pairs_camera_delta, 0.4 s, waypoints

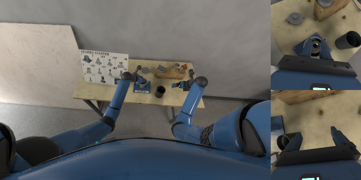R 364 -28 821, -17 9 98, 98 8 17, 94. L 65 -94 835, 55 -4 84, 65 66 -39, 27. Base. Camera 790, 0 -51 -86

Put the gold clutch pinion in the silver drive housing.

R: position x=+0 y=+0 z=+0 | L: position x=-1 y=+13 z=+20 rotation rx=+0.1 ry=+0.0 rz=+0.0 grip=-27
